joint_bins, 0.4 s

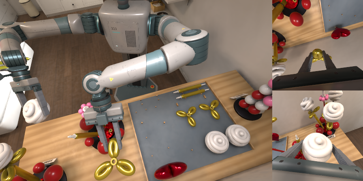R joints 105 65 -92 114 -102 60 -121, 687 -324 330, 64 24 -73, 2 -96 -29, 118. L joints 114 17 -106 89 72 -83 -92, 779 87 356, 62 22 -75, -28 96 5, 42. Torso joints 681. Base. Camera 832 218 882, -51 -13 -85, -16 99 -6

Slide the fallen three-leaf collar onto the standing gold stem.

128 128 128 128 128 128 128 223 128 97 140 103 137 127 113 78 128 128 128 128
